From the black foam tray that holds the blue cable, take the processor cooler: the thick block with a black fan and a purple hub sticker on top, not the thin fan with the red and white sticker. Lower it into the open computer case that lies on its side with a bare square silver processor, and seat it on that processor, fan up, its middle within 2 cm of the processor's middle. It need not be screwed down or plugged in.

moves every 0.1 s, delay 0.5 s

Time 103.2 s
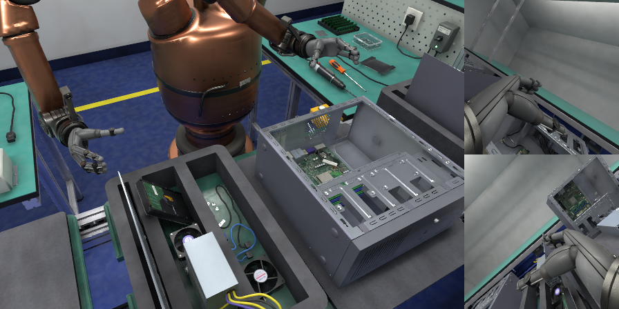C545 R439616374599489487486493401081t513490603i518589604m503590605r489590602e389556433 L561598432495500400405531505081t513510603i518411604m503411605r489410602e490560456

hold
R501494501501500502500
R502487502503499506500
R504480503504497510500
R507476503505496513500
R509477502505495516500
R510482502504494517500
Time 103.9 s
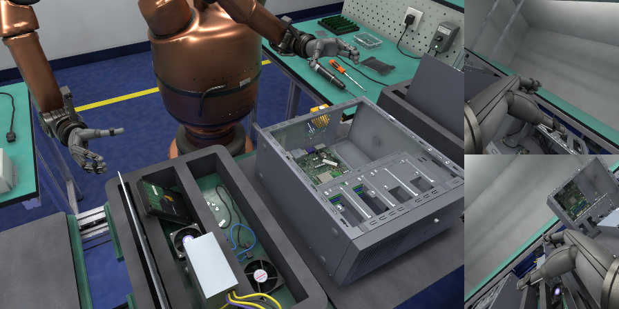C545 R439616374599489487486494401081t513490603i518589604m503590605r489590602e389556433 L561598432495500400405531505081t513510603i518411604m503411605r489410602e490560456

R511487501503493517500
R512491500503493517500
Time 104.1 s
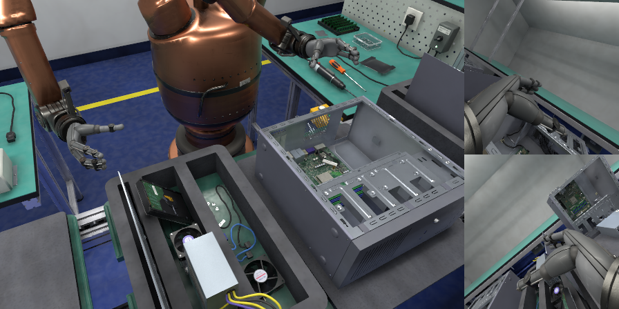C545 R439613375599495488488495401081t513490603i518589604m503590605r489590602e390552433 L561598432495500400405531505081t513510603i518411604m503411605r489410602e490560456

R512494499502493517500
R513498499502493517500
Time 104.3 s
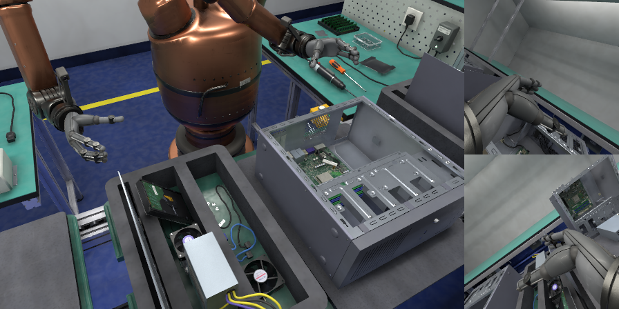C545 R441608375599505491491498400081t513490603i518589604m503590605r489590602e392543435 L561598432495500400405531505081t513510603i518411604m503411605r489410602e490560456

R514501499501493517500
R515503498501493517500
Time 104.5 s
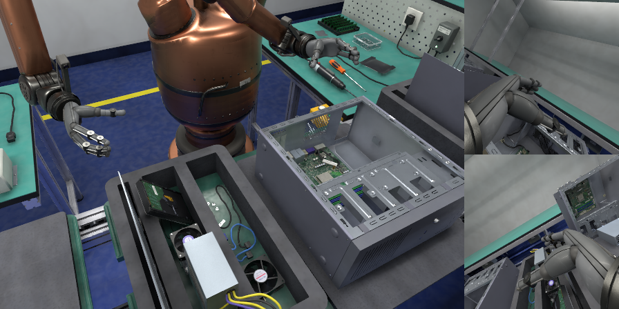C545 R443605376598518496496500400081t513490603i518589604m503590605r489590602e395534436 L561598432495500400405531505081t513510603i518411604m503411605r489410602e490560456

R516506498500492517500
R516509497499492517500
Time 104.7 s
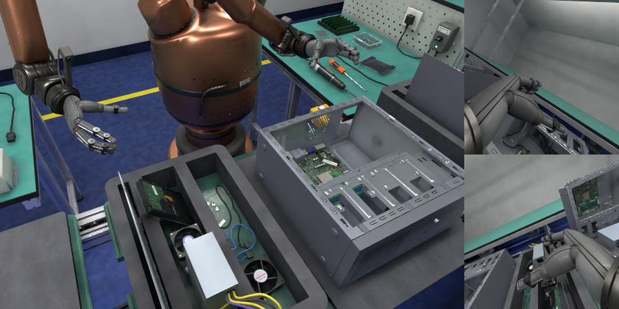C545 R446604376595531502501501400081t513490603i518589604m503590605r489590602e398528438 L561598432495500400405531505081t513510603i518411604m503411605r489410602e490560456

R517511497499493517500
R517512496498493517500
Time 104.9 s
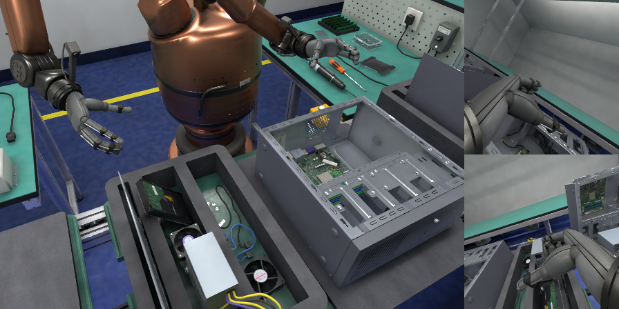C545 R448604376590542507506503400081t513490603i518589604m503590605r489590602e402523438 L561598432495500400405531505081t513510603i518411604m503411605r489410602e490560456

R517514495497493517500
R517517495497493516500
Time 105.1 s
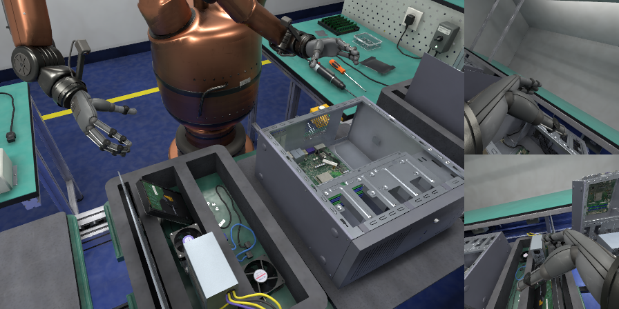C545 R451605376584553512511504401081t513490603i518589604m503590605r489590602e405520438 L561598432495500400405531505081t513510603i518411604m503411605r489410602e490560456

R517519495496493516500
R517521494494494516500
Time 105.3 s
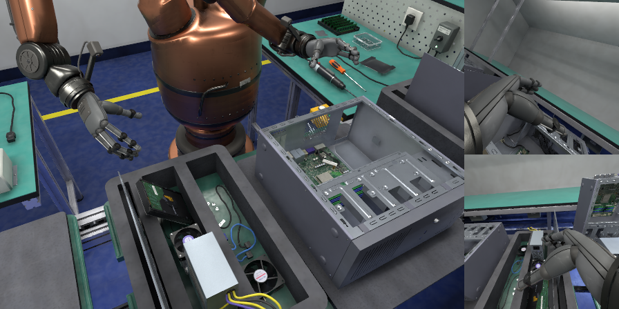C545 R455608375576563516516505402081t513490603i518589604m503590605r489590602e408519438 L561598432495500400405531505081t513510603i518411604m503411605r489410602e490560456

R516521493493495515500
R513520493492495514500
